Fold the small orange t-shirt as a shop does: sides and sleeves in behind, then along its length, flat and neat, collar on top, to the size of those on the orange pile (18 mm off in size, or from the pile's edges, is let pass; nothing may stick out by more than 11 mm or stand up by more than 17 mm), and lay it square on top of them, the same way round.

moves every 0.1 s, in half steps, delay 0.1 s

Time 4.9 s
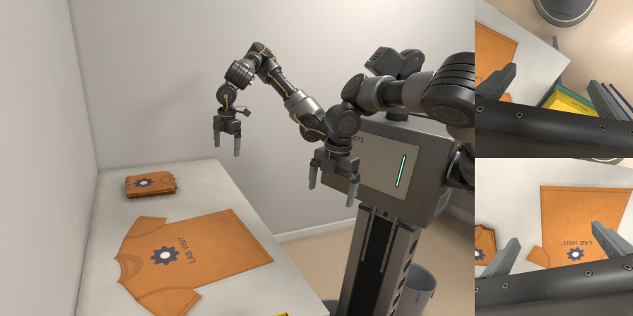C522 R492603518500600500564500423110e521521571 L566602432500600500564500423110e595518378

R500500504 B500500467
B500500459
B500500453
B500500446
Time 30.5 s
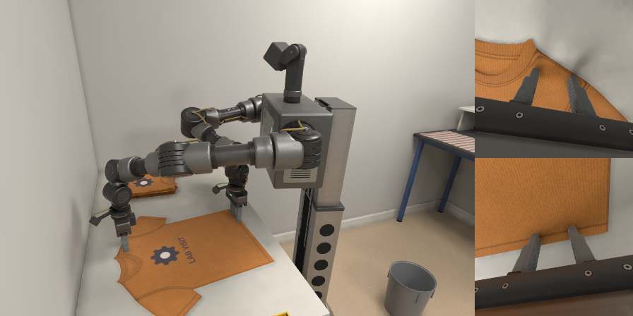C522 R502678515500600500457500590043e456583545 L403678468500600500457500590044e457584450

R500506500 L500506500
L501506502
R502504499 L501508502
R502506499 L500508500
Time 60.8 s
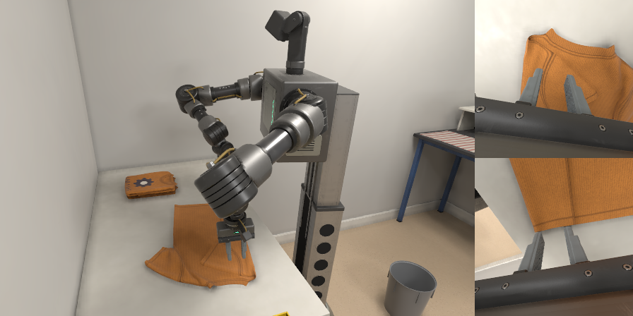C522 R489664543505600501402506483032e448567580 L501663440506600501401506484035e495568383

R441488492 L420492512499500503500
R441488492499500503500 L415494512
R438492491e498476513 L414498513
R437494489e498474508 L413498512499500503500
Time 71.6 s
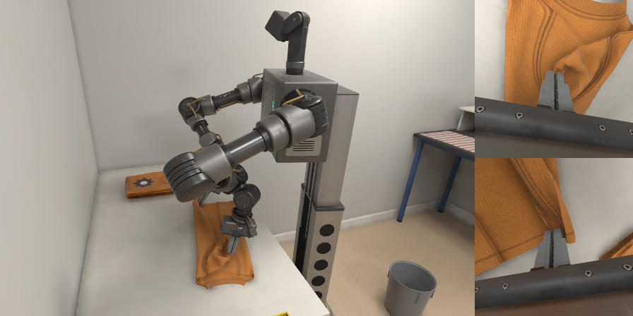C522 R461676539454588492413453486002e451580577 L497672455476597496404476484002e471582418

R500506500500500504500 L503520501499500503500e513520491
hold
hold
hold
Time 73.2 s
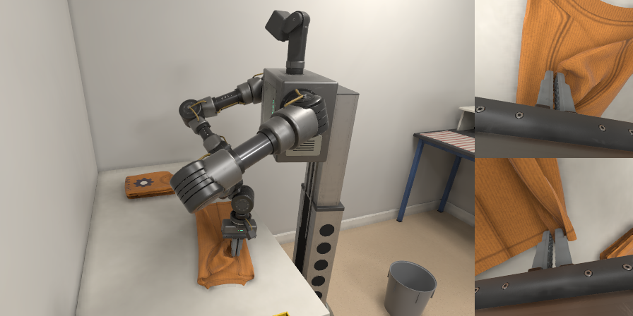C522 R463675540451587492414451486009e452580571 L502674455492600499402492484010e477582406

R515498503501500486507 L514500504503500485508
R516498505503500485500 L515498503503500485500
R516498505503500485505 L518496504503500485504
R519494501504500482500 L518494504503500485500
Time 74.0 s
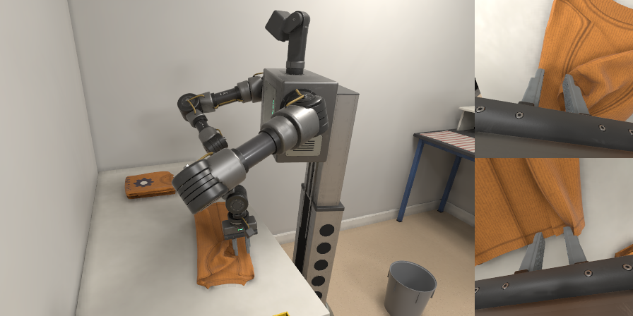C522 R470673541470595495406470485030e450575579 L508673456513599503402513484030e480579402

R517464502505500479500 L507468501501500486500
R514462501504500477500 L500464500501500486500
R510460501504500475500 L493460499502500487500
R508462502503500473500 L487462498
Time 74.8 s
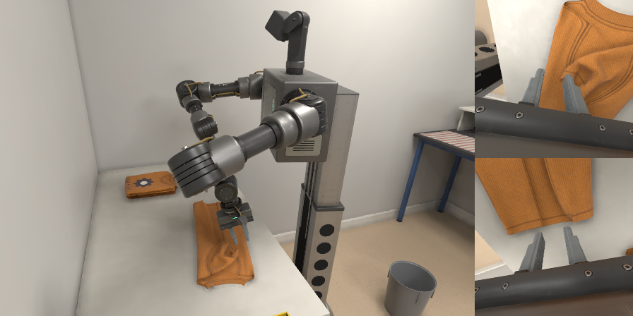C522 R474660542499600500401499484030e447563587 L507660456525597504405526484030e478567399

hold
hold
hold
hold
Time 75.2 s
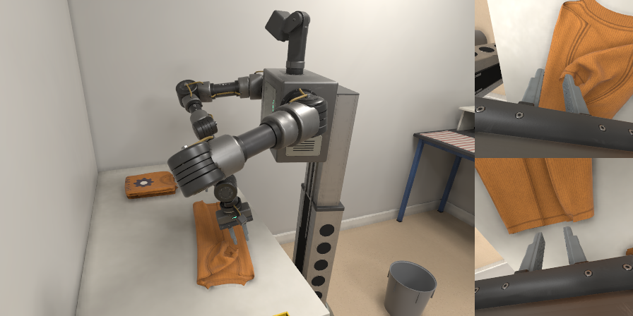C522 R474660541500600500401500484030e447562587 L507660456525597504405526484030e478567399

R501502502
hold
R498502501
hold
R500500500
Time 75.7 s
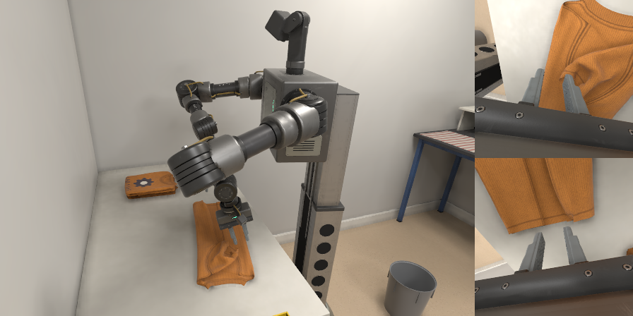C522 R474660542500600500401500484030e447563587 L507660456525597504405526484030e478567399

hold
R497502499500500500508 L496502500501500502530
R493506499 L488506500500500504500
R486512499 L479510500498500508500
R483514498 L471514502497500511500
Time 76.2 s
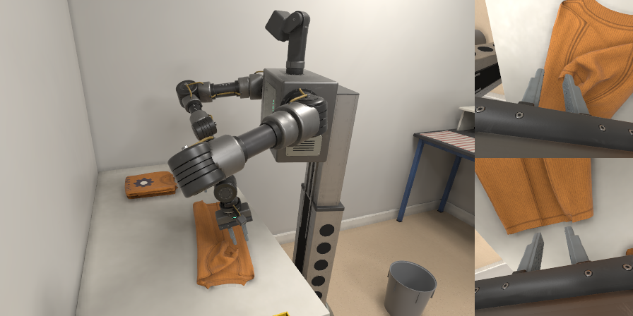C522 R474661541500600500401500484038e447563587 L506661456524597504404525484032e478567399

R477518496 L465518503498500513500
R477518495 L462520501497500515500e493504508
R475520496 L461520499498500517500e494502510
R475520496 L461520499498500517500e496506509
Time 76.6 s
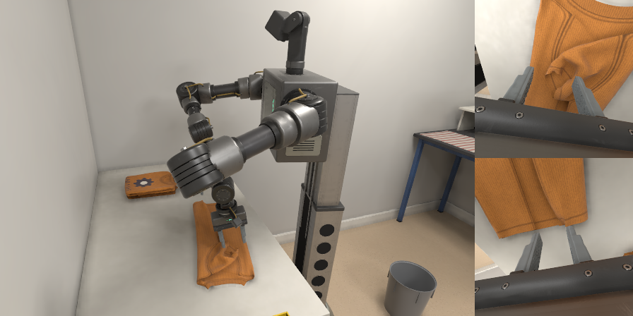C522 R470664541500600500401500484038e447565588 L500664456516599503403516484060e477569401

R475520496 L462520501497500515500
R477518496 L462518502497500515500
R480514497 L466516500498500513500
R482512496 L473512501499500510500
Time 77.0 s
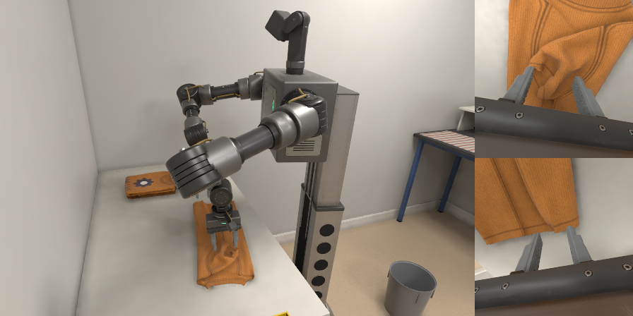C522 R465668540500600500401500484038e448567589 L492668456506600501401506484060e476570403

R486514496 L482514501499500507500
R495522498 L491518500
R500526500 L497522499
R502526499 L500522500
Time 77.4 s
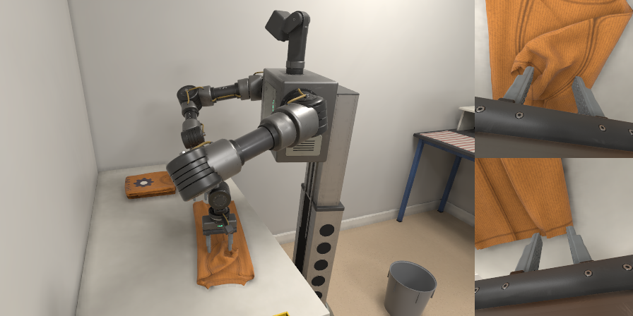C522 R462671539500600500401500484038e448569589 L488671456500600500401500484060e476572403

R500522500 L500520500
R500520500 L500518500
R500516500 L502512499
L503506501
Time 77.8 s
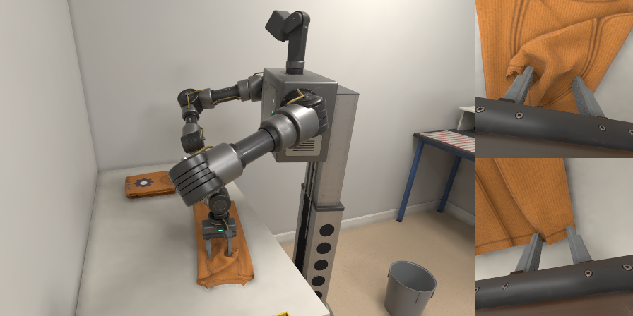C522 R462676539500600500401500484038e449573588 L488675456500600500401500484060e477575403

hold
L500500500
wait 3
R500498500499500498500
hold
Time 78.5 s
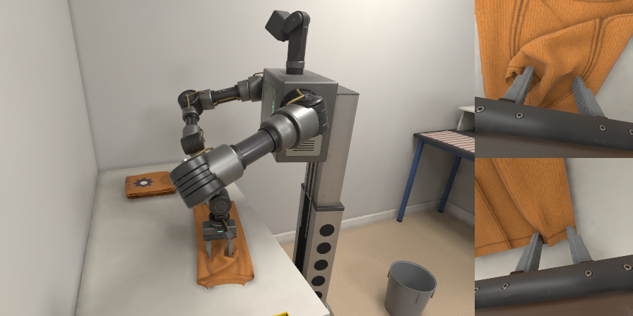C522 R462677539500600500401500484038e449574588 L488676456500600500401500484060e478576403

hold
hold
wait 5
R502502499 L500502500
R502504499 L500504500
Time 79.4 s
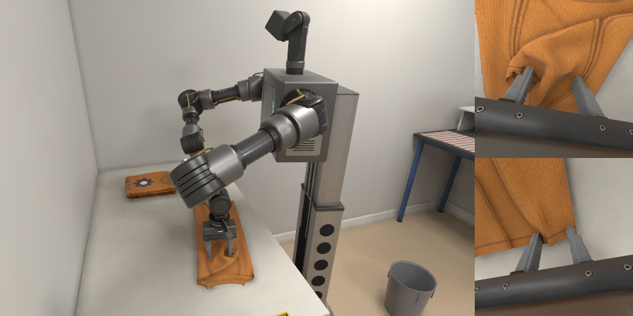C522 R462677539500600500401500484038e449574589 L488676456500600500401500484060e478576403

R500504500
R500504500 L500504500
R500504500
R500504500 L501504502
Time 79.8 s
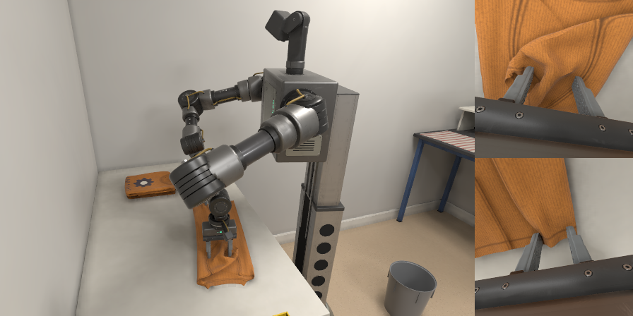C522 R462678539500600500401500484038e449574588 L488677456500600500401500484060e478577403

R500504500
L500504500
L500504500
L500504500
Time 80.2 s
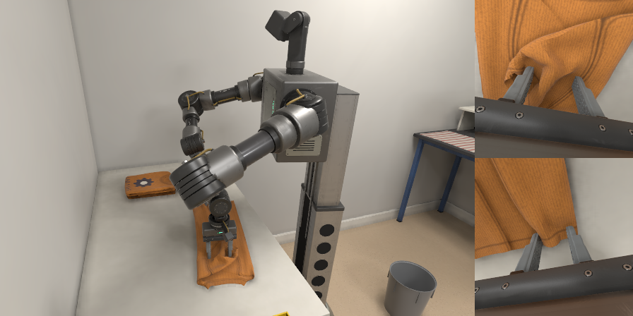C522 R462678539500600500401500484038e449575588 L488677456500600500401500484060e478577403

R500502500
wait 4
R500502500 L500502500
hold
R500502500500500500505 L500502500500500500504
R501502502
R503504501500500500509 L503502501500500500508
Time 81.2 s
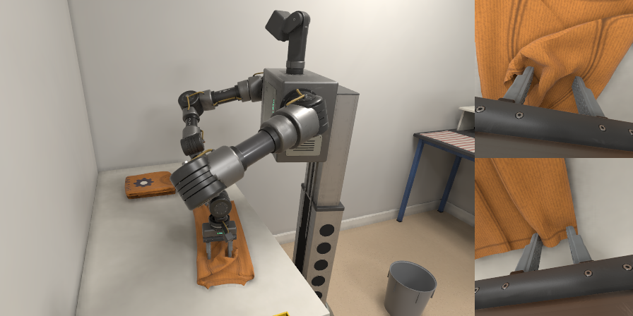C522 R462678539500600500401500484038e449575588 L488678456500600500401500484060e478577403

R505502502 L505502502
R505502502500500500504 L507502501500500500504
R505502502 L507502501
R505502502500500500503 L505502502500500500504
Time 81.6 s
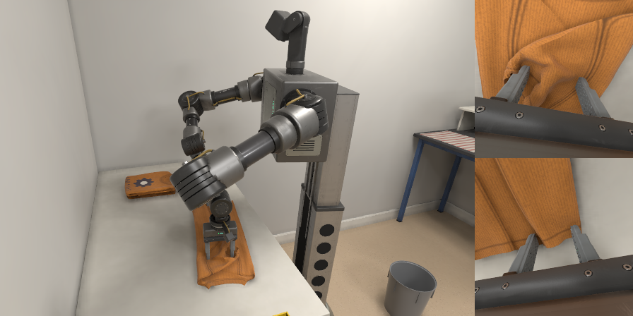C522 R463678539500600500401500484051e449575588 L489678456500600500401500484072e478578403

R507500501 L505502502
R507502501500500500505 L504502500500500500504
R505502502 L504502500
R505502502 L504502500500500500505
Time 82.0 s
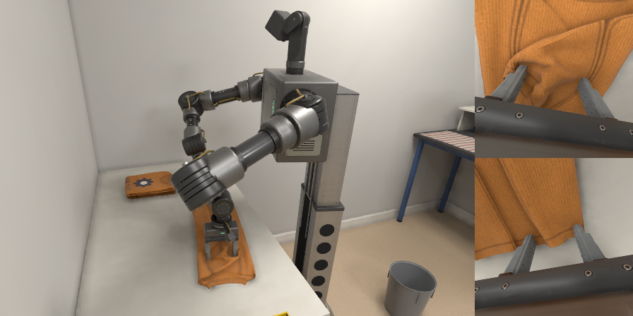C522 R464678539499600500401499484059e449575588 L490678457500600500401500484079e478578403

L505502502
L505502502500500500504
L507502501
L505502502500500500504
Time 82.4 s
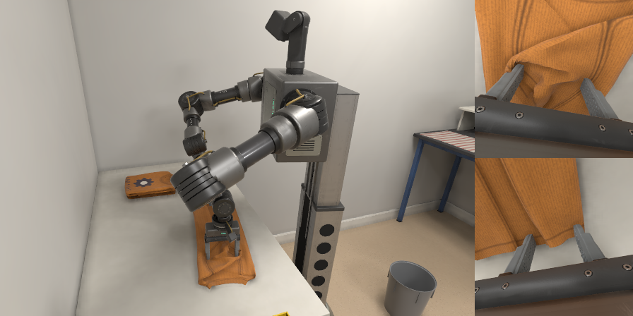C522 R465678540499600500401499484059e449575588 L491678457500600500401500484088e478579403

L505502502
L505502502500500500505
R502504499 L507502501
hold
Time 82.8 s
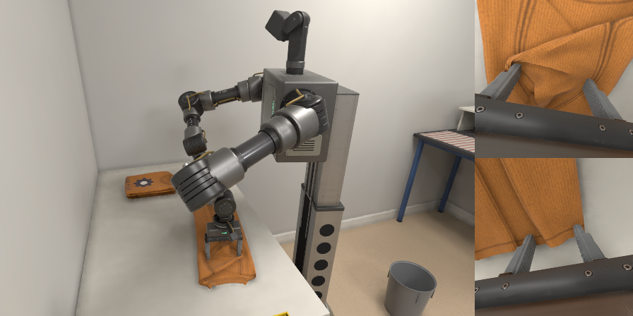C522 R465678540499600500401499484059e449575588 L492678457500600500401500483096e478579404

R503502501 L504502500
hold
R500502500501500497500
R500502500
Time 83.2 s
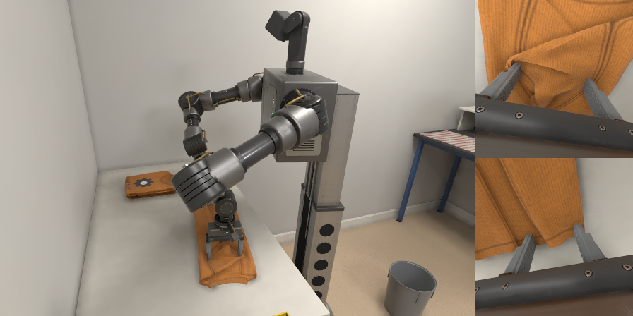C522 R465679540499600500401499484059e449575588 L492678457500600500401500483096e478579404

hold
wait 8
R500498500 L500498500
R500492500 L500492500
R500484500 L500484500
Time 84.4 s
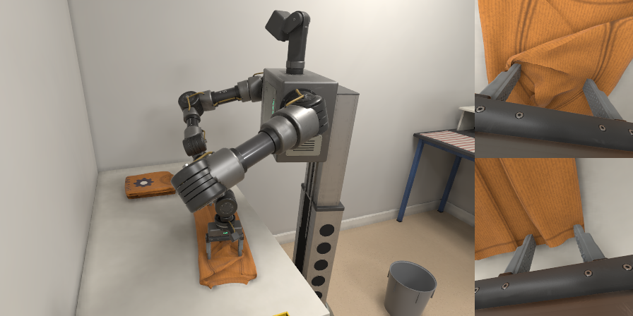C522 R465678540500600500401500484059e449575588 L492678457500600500401500483096e478579404

R500480500 L500478500
R501476502 L500470500
R500474500 L500464500
R500476500 L500458500
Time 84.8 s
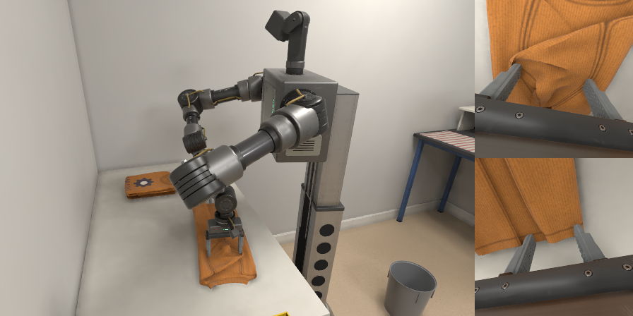C522 R465675540500600500401500484059e449573589 L492674457500600500401500483097e477576403

R500480500 L500454500
R500484500 L500450500
R500488500 L500452500
L501468502
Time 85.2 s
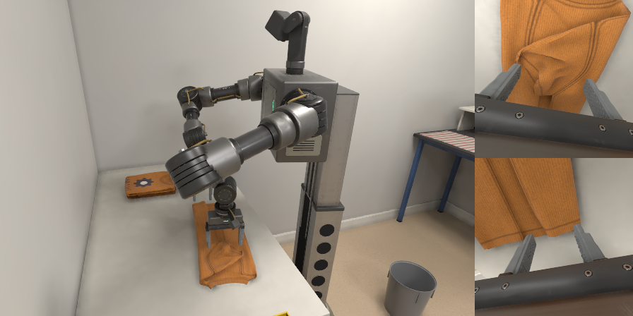C522 R465671540500600500401500484059e448570589 L492665457500600501401500483097e475570404

R500498500
hold
hold
hold
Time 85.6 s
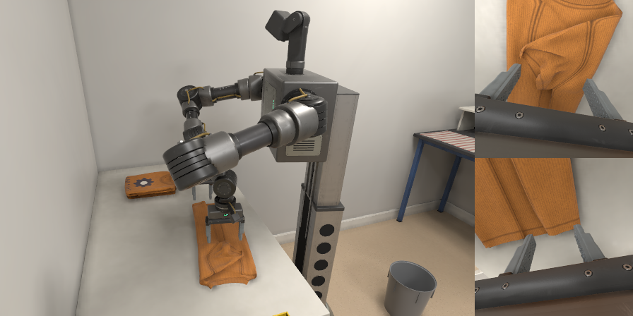C522 R465670540500600500401500484059e448569589 L492661457500600500401500484097e474566404

R503500501500500500460 L501502506499500498460
R507500501500498500460 L502504512497500499460
R510502501500498500460 L502508517498500501460
R509502500500500500466 L503510519500500500460
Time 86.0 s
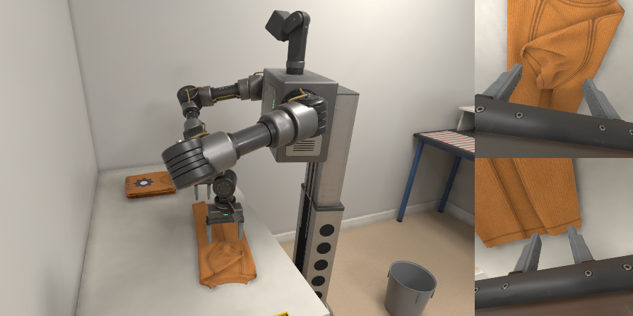C522 R465670539500600500401500483034e448569589 L493661459500600499401500484086e473567406

R509504500 L504510520500500500460
R508504498 L505510525500500500460
R504508500 L504512528500500500460
R501512502 L505514529500500500465e482512537
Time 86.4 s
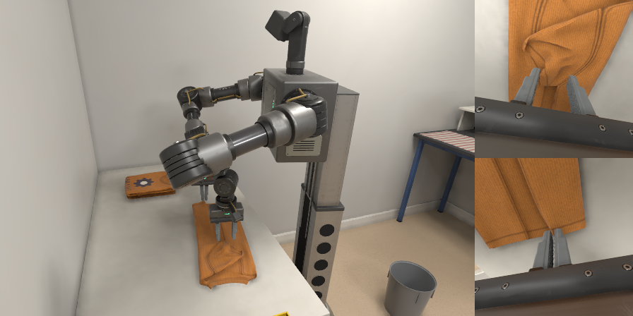C522 R467671539500600500401500484004e448570588 L493663463500600499401500483036e470569412

R498514501 L504514528
R497514499 L505516525
R497512499 L502520517
R497512499 L502526508
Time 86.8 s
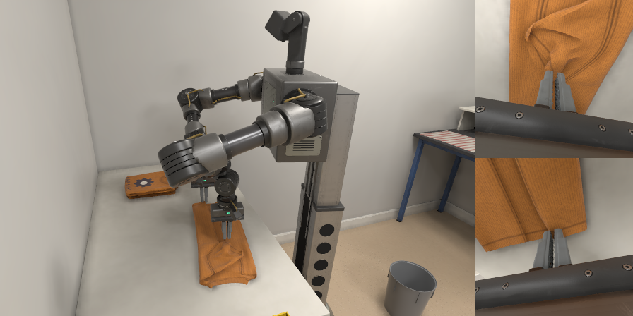C522 R467673540500600500401500484004e448572588 L494667468500600499401500483006e467572419

R497512499 L499530503
R495512498 L500530500
R495510498 L498526501
R496508500 L498522501
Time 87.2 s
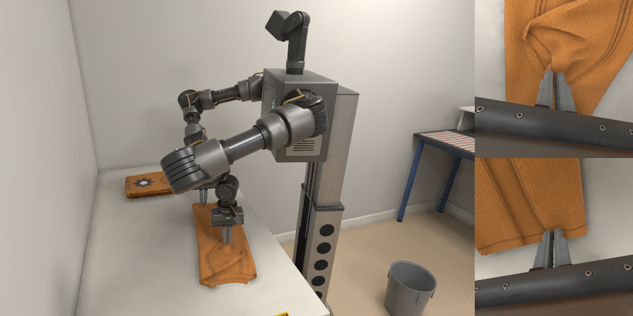C522 R466676539500600500401500484004e449574588 L494672469500600499401500483006e468577419

R497506499 L497518499
R497506499 L497516499
L500510500
hold
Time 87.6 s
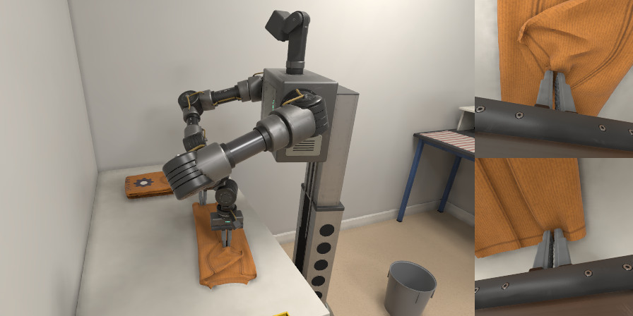C522 R465677539500600500401500484004e449575588 L494676469500600499401500483006e470580418

hold
hold
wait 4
R501502502 L500502500
R501504502 L500504500
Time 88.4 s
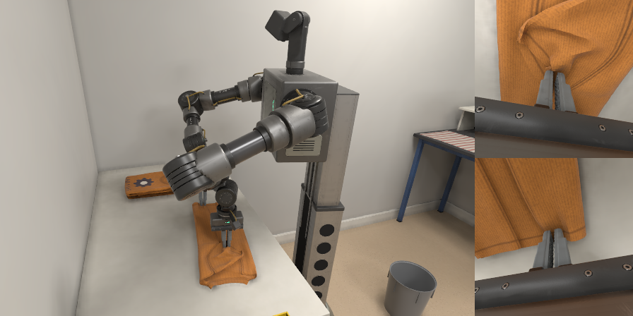C522 R465677539500600500401500484004e449575588 L494676469500600500401500483006e470581418

R500506500 L500504500
L500504500
R500504500 L500504500
R500504500 L500504500
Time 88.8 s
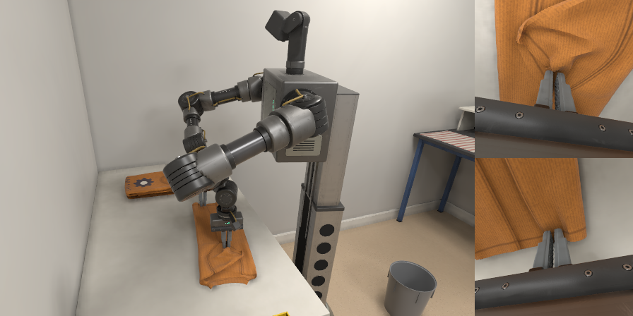C522 R465678539500600500401500484004e449575588 L494677469500600499401500483006e470581418

L500504500
L500504500
R500504500 L500504500
L500506500
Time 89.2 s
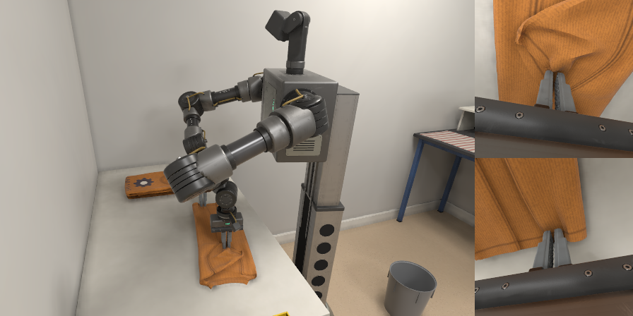C522 R465678539500600500401500484004e449575588 L494678469500600499401500483006e471582418

hold
L500504500
L500504500
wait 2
R500498500 L500498500
R500490500 L500490500
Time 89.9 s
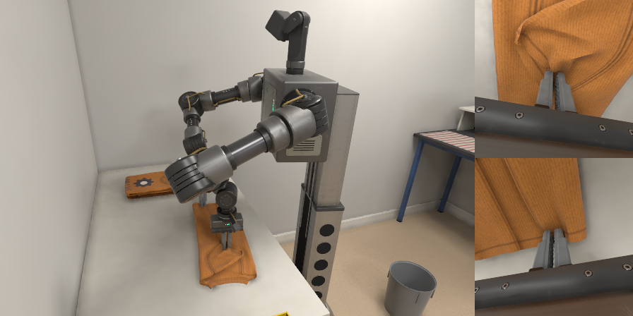C522 R465678539500600500401500484004e449576588 L494678469500600499401500483006e471582418

R500480500 L500480500
R500468500 L500470500
R500460500 L500460500
R500456500 L500456500
